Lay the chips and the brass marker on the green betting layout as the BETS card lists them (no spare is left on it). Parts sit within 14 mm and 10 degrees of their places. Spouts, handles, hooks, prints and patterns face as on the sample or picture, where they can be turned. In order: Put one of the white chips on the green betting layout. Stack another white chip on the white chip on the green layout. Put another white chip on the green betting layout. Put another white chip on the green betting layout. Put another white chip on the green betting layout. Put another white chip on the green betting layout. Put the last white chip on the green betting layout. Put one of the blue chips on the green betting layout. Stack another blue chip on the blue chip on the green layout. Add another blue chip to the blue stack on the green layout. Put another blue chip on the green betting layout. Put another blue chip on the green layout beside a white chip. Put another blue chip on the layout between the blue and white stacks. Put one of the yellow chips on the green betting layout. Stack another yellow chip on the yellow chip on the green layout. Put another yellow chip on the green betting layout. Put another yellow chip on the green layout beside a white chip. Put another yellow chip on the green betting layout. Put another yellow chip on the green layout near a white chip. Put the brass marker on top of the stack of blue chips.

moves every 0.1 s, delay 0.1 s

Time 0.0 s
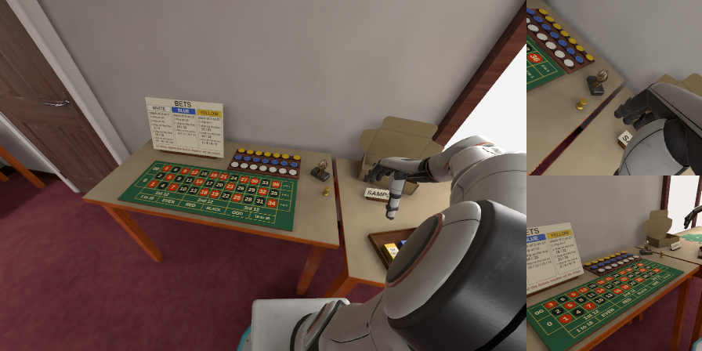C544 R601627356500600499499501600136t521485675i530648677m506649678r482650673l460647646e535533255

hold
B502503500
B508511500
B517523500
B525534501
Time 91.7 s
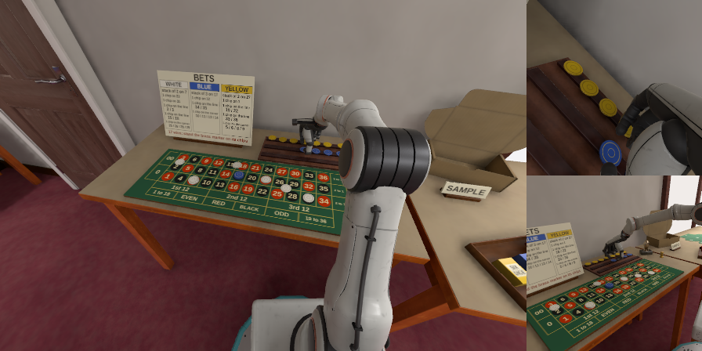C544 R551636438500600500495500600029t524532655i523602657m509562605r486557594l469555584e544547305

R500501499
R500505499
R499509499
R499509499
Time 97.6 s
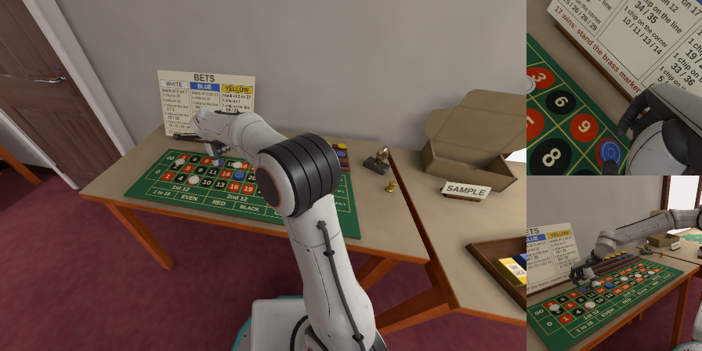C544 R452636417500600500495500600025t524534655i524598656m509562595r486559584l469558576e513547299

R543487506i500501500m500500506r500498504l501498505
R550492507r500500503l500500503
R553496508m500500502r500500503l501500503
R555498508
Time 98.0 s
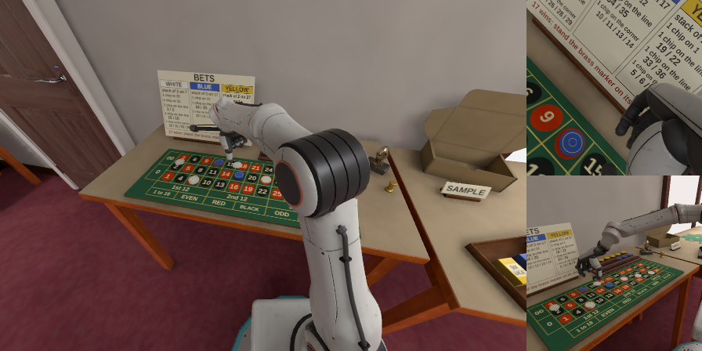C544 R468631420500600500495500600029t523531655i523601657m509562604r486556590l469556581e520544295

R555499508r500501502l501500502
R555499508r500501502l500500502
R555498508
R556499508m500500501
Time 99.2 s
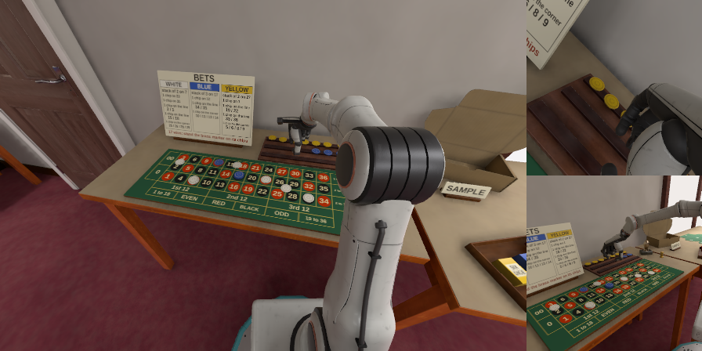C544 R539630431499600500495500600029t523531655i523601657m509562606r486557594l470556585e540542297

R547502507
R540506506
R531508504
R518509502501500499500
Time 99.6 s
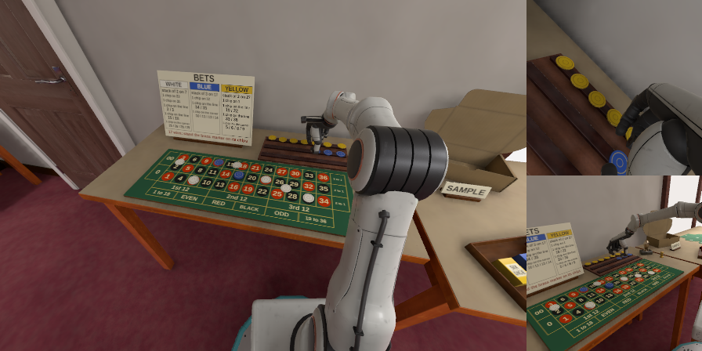C544 R559632434499600499495500600029t523531655i523601657m509562606r486557594l470556585e547545302

R508509500
R501505499
R500501499
hold
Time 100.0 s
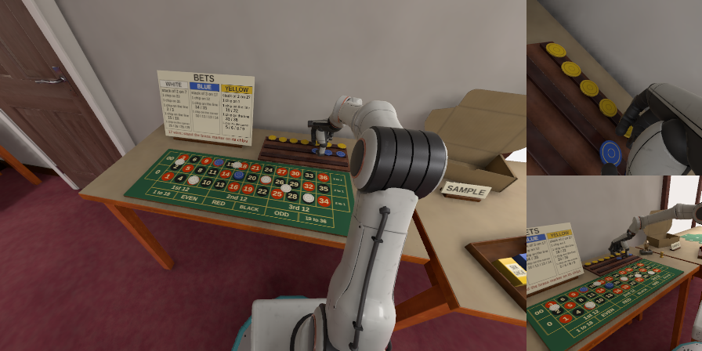C544 R564636435500600500495500600029t523531655i523601657m509562606r486557594l470556585e549546303

hold
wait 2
R499499499
hold
hold
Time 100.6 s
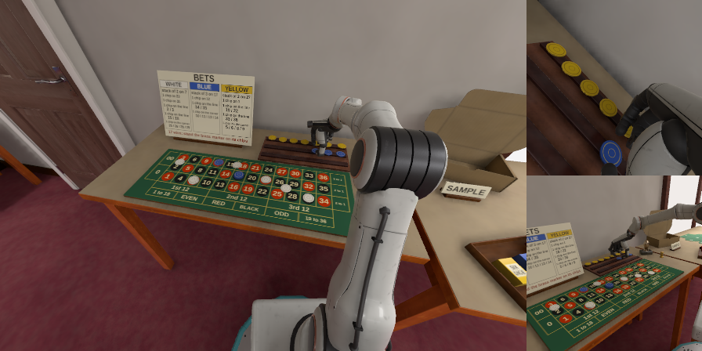C544 R564636435500600500495500600029t523531655i523601657m509562606r486557594l470556585e548546303

hold
R500504499
R500509499
R500509499
R500505500
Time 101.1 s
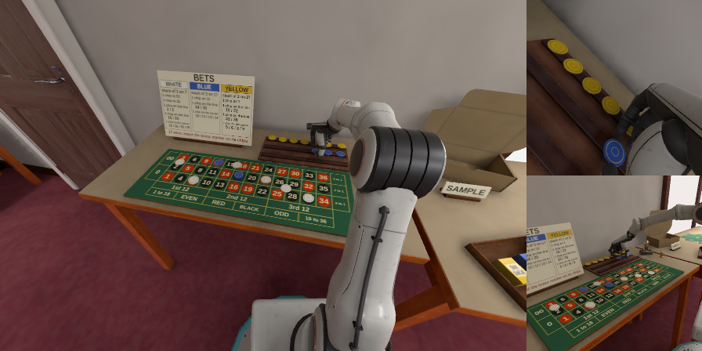C544 R564638435500600500495500600029t523531655i523601657m509562606r486557594l470556585e548547304

R500502499
hold
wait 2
Rt500502499i500498499
Rt501508499i501492499
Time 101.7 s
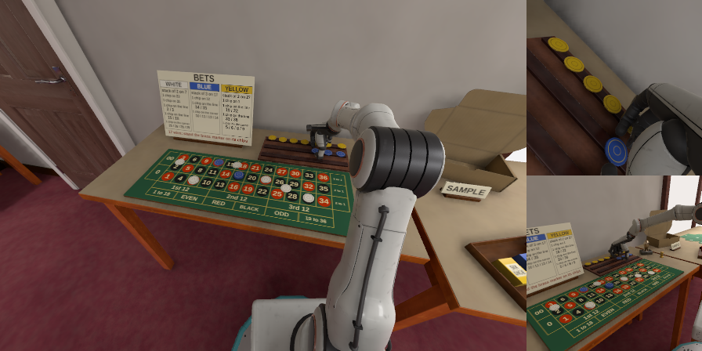C544 R564639435500600500495500600029t523531655i523601657m509562606r486557594l470556585e548547304

Rt501503500i500500499
Rt501504499i501497499m500500497r500500498l501500498
Rt500501500i500498500m499500500r500501500l501500500
Rt500504500i500496501r500500501
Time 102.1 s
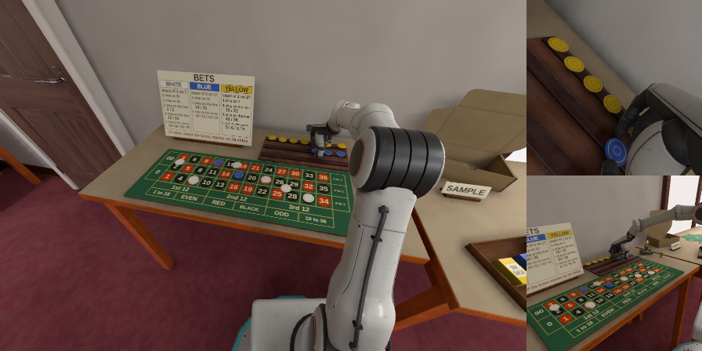C544 R564639435500600500495500600021t524537654i524597656m509562604r486557593l470556584e548547304

Ri500496501m500500501r500500501l500500501
Rt500501500i500499500
Rt500500499i500498499m500500499r500500499l500500499
Rt500501499i500497499m500500496r500500496l500500496
Rm500500495r500500496l501500496
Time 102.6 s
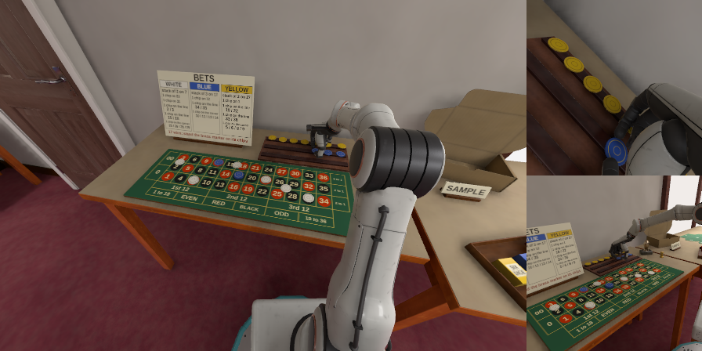C544 R564639435500600500495500600019t524538655i524595656m509562605r486557594l470556584e548547304

Rt501503499i501497499m500500495r500500496l501501496
R500498499t501504499m500500496r500500496l501501496
R500497499m500500496r500500496
R500496499i500497499m500500496r500501496l500501497
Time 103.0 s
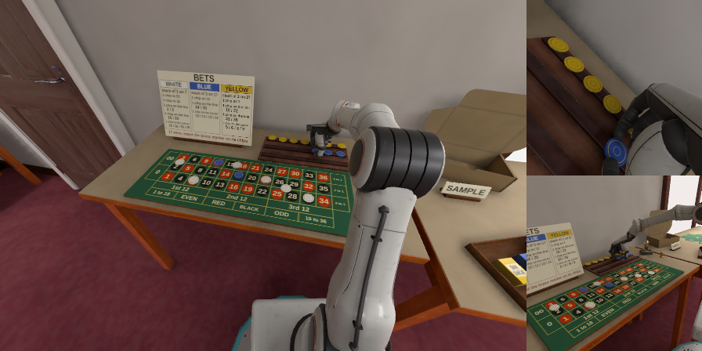C544 R564639435500600500495500600018t524539654i525594656m509562599r486557588l470557579e548547304

R500492498m500500496l500501498
R500488496m500501497r499501498l500501498
R499485489r499502498
R498484479
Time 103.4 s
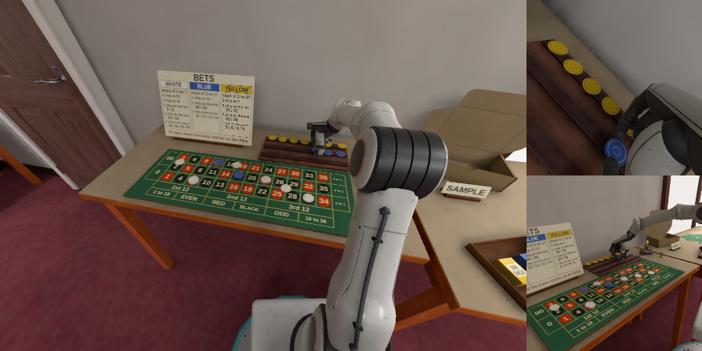C544 R564636434500600500495500600018t524539654i524594656m509562594r486558584l470558576e548546303

R497486467
R497489458
R497494452
R496498448
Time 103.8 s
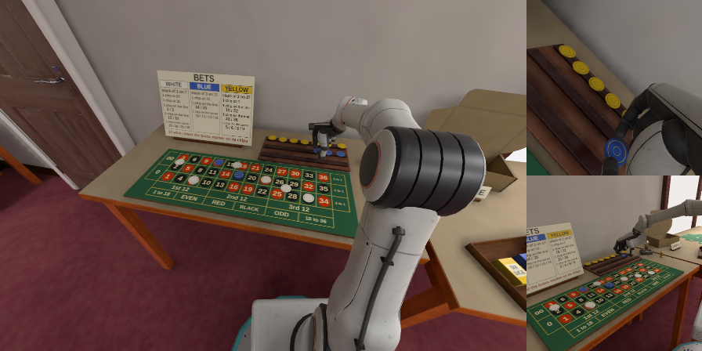C544 R563631421500600501495499600018t524539654i524594656m509563593r486559583l469558575e546539290

R496500447
R495500447
R496500448
R496500448
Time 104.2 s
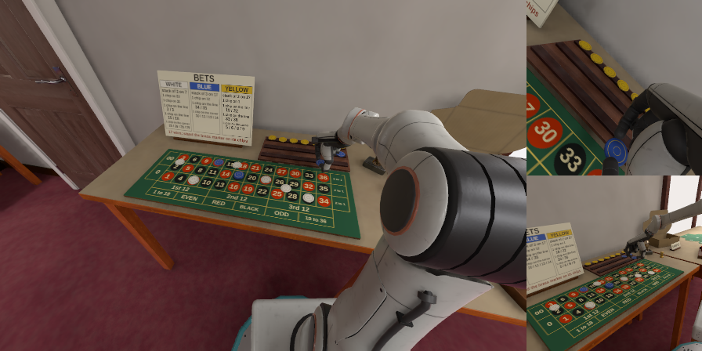C544 R561630399500600502496498600018t524539654i524594656m509563593r486559583l469558575e541534270

R496503450
R496506454
R497511461
R498514469
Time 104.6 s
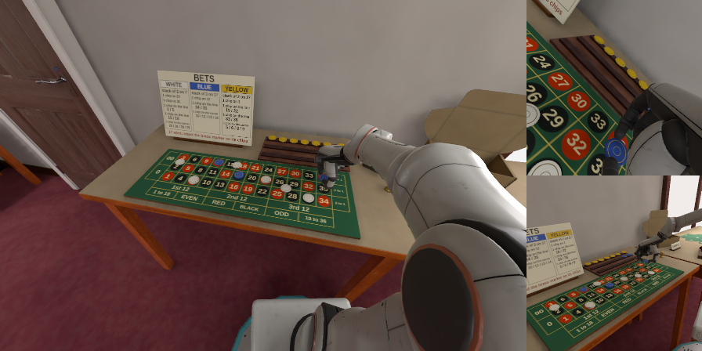C544 R559632378500600502496498600018t524539654i524594656m509563593r486559583l469558575e536533251

R499516481
R500515490
R500512496
R500508499
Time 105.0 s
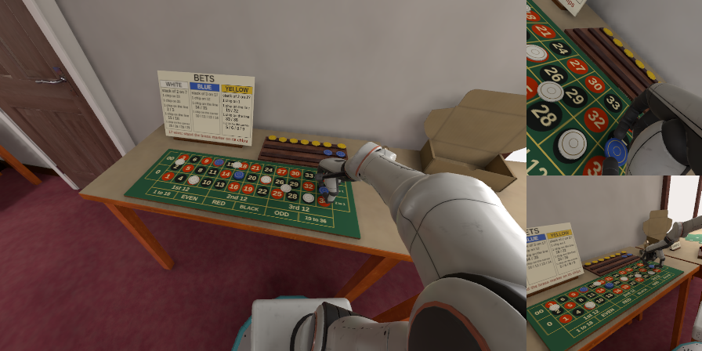C544 R558638369500600501495499600018t524539654i524594656m509563593r486559583l469558575e534534245

R500504500
hold
hold
hold
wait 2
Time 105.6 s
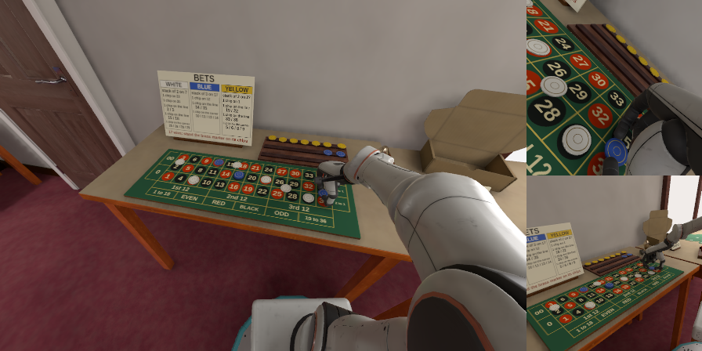C544 R558640368500600500495500600018t524539654i524594656m509563593r486559583l469558575e534534246

R501500500
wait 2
R500499500
hold
R500500500t500501500i501498500
Rt500501500i500499500
Rt500499500i500501500
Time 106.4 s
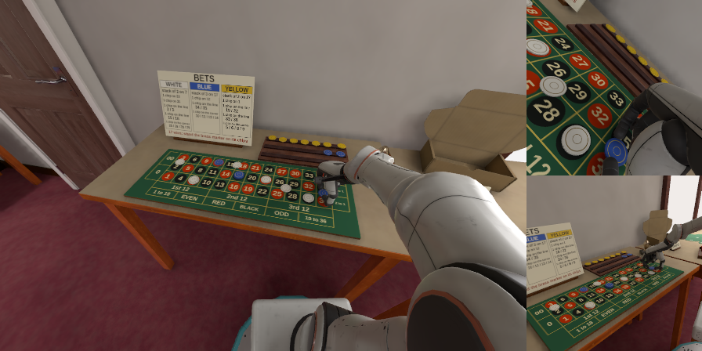C544 R558640368500600500495500600018t524539655i525594657m509563593r486559583l469558575e534534246

Rt500498500i500502500
R500496500t500497500i500503500
R501492500t499496500i499504500m500500501r500500501l500500501
R502486505t499495500i499506500m500499506r500499503l501498503
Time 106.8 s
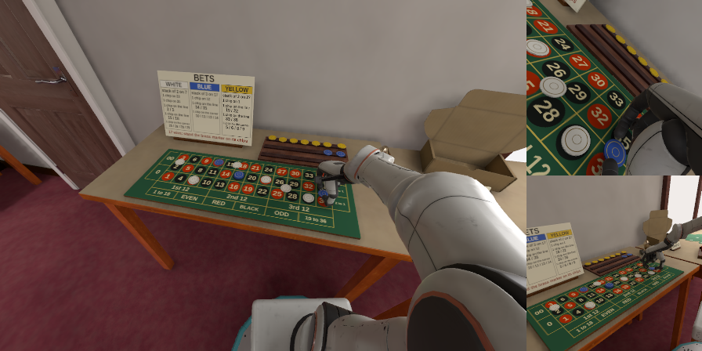C544 R558639368500600500495500600022t524537655i524596657m509563593r486559583l469558575e534534246

R504482512m500499508r500500505l501497504
R507482523m500500508r500500505l501498504
R511485535m500500506r500501505l501498504
R513490544m500500504r500500503l500500502
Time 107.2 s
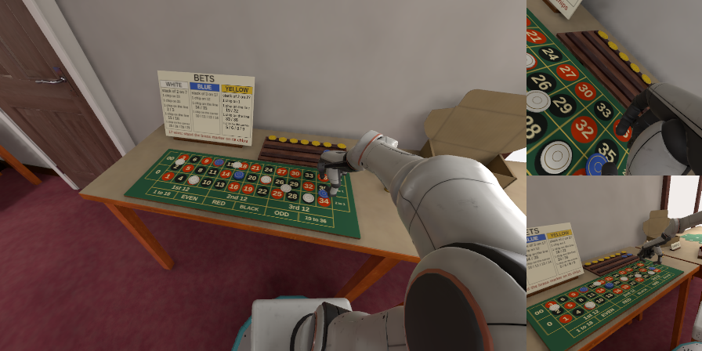C544 R560632376500600500495500600028t523532655i523601657m509562602r486558589l470555580e535534249

R515495549r500500503l500500503
R516498551m500500501r500499502
R516499551r500499502l501500502
R515499551r500499502
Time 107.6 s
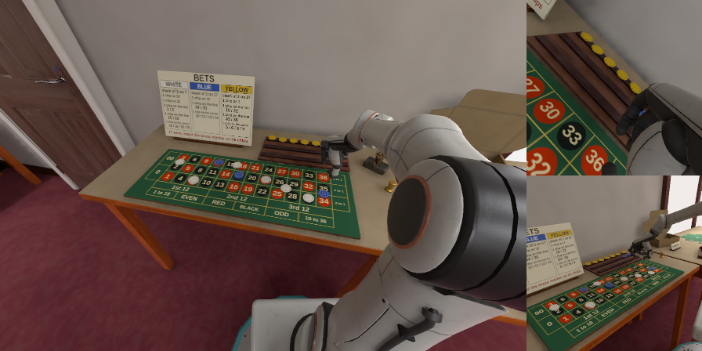C544 R567631397500600499495501600028t523532655i523602657m509562605r486558592l469555583e542534268

R516499551l500501501
R516500550
R515501547
R512504541
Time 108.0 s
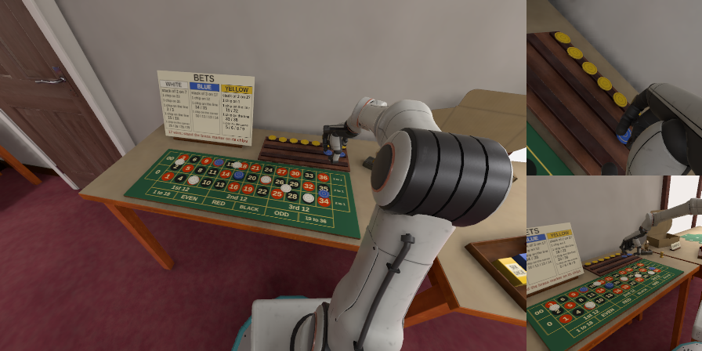C544 R574631419500600499495501600028t523532655i523602657m509562605r486557594l469556584e548539289

R510506533
R507508523
R504509511
R501507503
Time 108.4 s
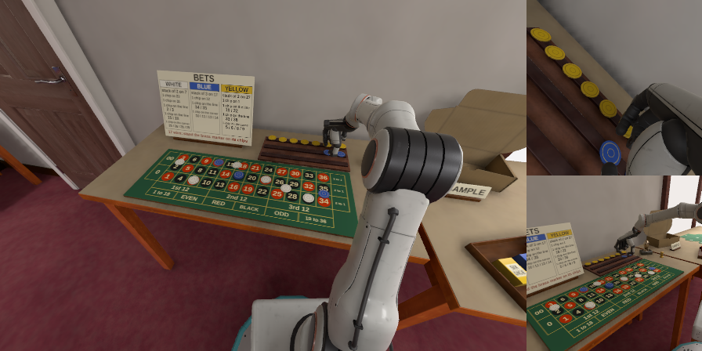C544 R578634431500600499495501600028t523532655i523602657m509562605r486557594l469556585e553546302

R500503500
hold
hold
hold
hold
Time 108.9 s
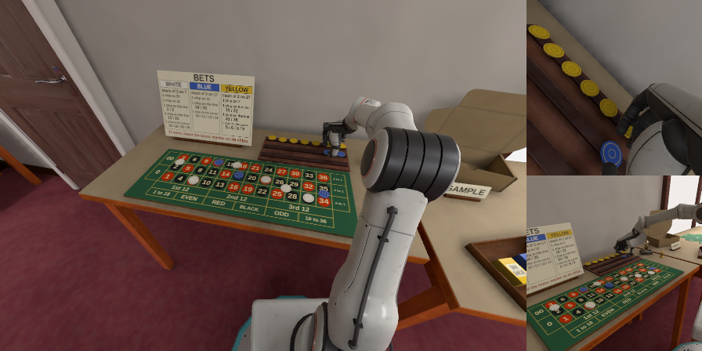C544 R578636432500600500495500600028t523532655i523602657m509562605r486557594l469556585e553547303

hold
hold
R500499498
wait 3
R500504499
R500508499
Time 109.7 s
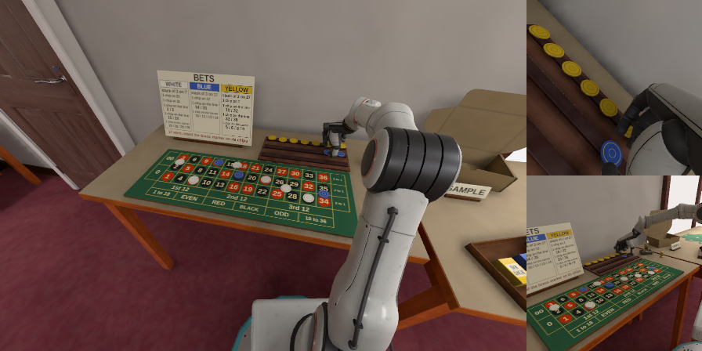C544 R578636432500600500495500600028t523532655i523602657m509562605r486557594l469556585e553547303

R500508499
R500505499500500500500
hold
hold
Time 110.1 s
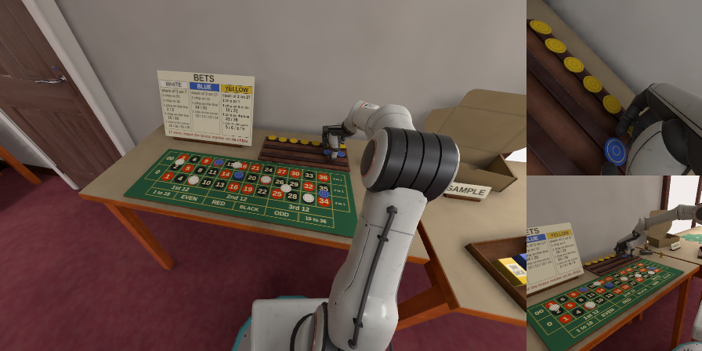C544 R578639432500600500495500600028t523532655i523602657m509562605r486557594l469556585e553547304

hold
hold
Rt501505500i500497500
Rt501507500i501492500
Ri501490500
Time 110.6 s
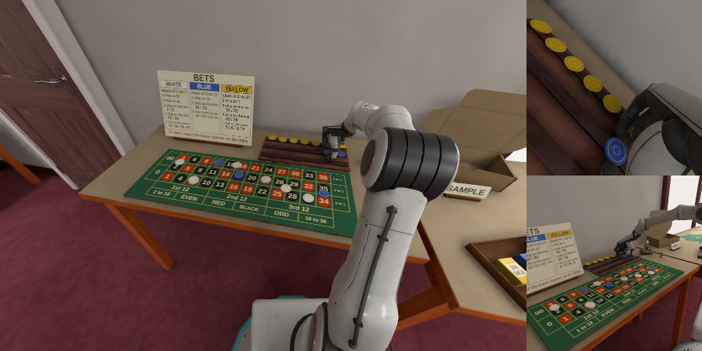C544 R578639432500600500495500600025t524534655i523600657m509562605r486557594l469556585e553547304

Rt500504500i500495500
Rt499498500i500499500
Rt500500499i501498498m500500499r500500498l501500499
Rt500501499i500497498m500500495r500500496l501501496
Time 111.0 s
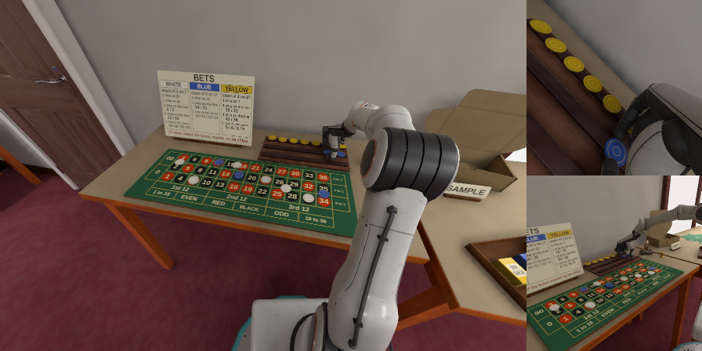C544 R578639432500600500495500600020t524537655i524594657m509562605r486557594l469556585e553547304

Rt501504499i501496499r500500496
R500498499m500500495r500500496l501501496
R500497499t500503500m500500496r500500496l500501497
R499495499t500502499i500498499m500500496r500500496l500500497
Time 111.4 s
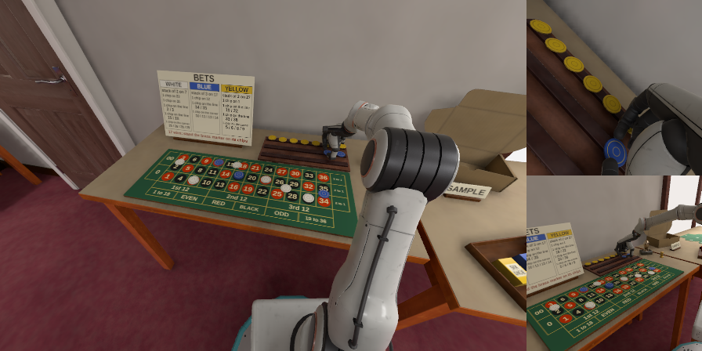C544 R578639431500600500495500600018t524538654i525593657m509562599r486557589l470557580e553547304

R499492499t500502499r500501497l500500498
R496488498
R488485496
R478484492
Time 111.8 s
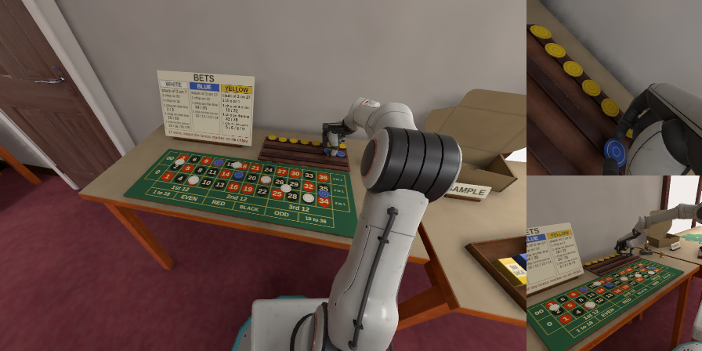C544 R577635431500600500495500600018t524538654i524593656m509562596r486558585l470557577e553547303

R466486488
R457490485
R450495483
R448498482
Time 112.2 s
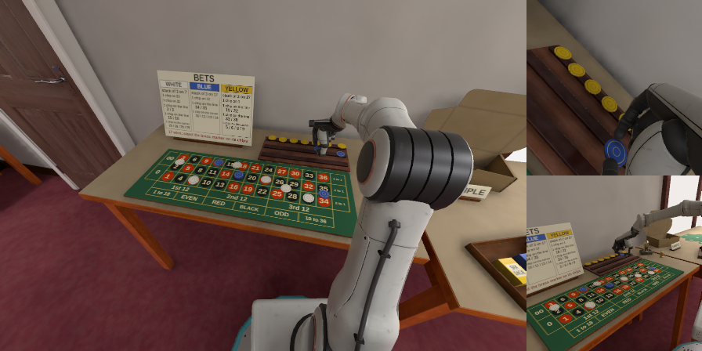C544 R561631426500600501495499600018t524538654i524593656m509562596r486558585l470557577e547542296

R448499482i501497499
R447499482m500501499r499501499l500500499
R447499482t500503500i501496499m500501498r499501498
R447499482i500496499l500501498
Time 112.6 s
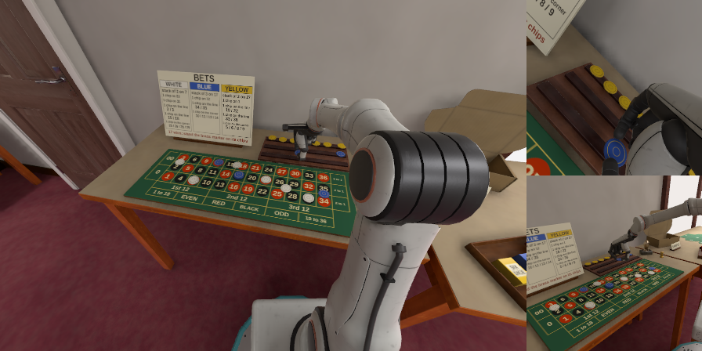C544 R538630419501600500496500600019t524538654i525593656m509562595r486558585l469557577e540538287

R448499482t500504499m500500498r500501498
R447499482
R447499482
R448499482
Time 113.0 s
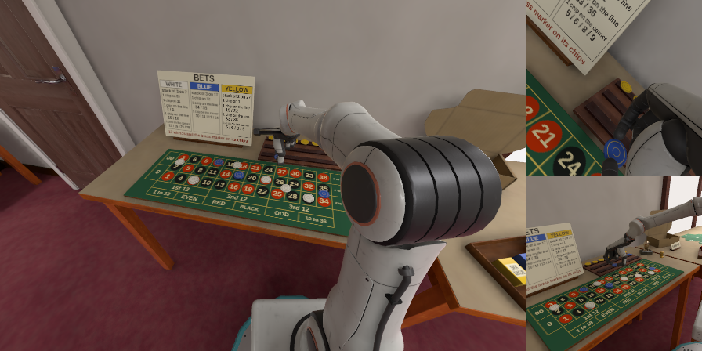C544 R515630412501600501495500600019t524538655i524593657m509563593r486559583l469558575e536536281

R447499482
R448500482
R448499482
R448499482
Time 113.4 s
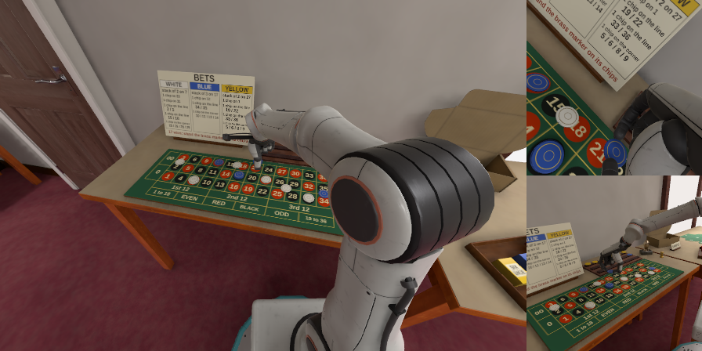C544 R492630404501600500496500600019t524538655i524593657m509563593r486559583l469558575e532536278

R447499482
R448500482
R450502483
R454505484
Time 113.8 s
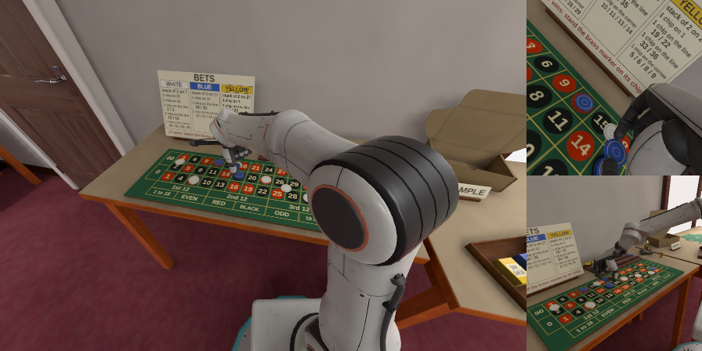C544 R469630397501600500496500600019t524538655i524593657m509563593r486559583l469558575e527536278

R462510487
R470513489499499502500
R482515493
R491514496
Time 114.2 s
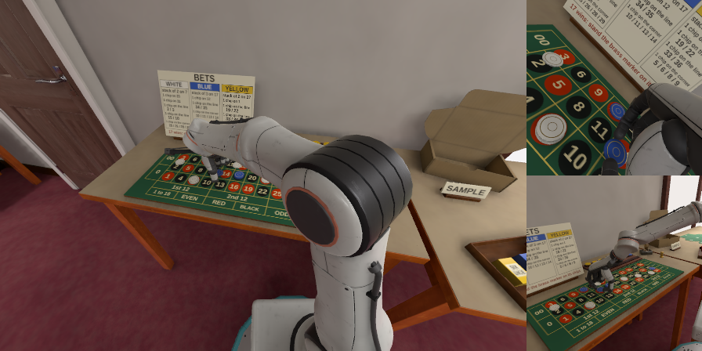C544 R453635392501600500495500600019t524538655i524593657m509563593r486559583l469558575e521538281

R497512498500500501500t499503499
R500507499t499502499m500500501r500500501l501499501
R501503499m500500502r500500502l501499502
Rm500500503
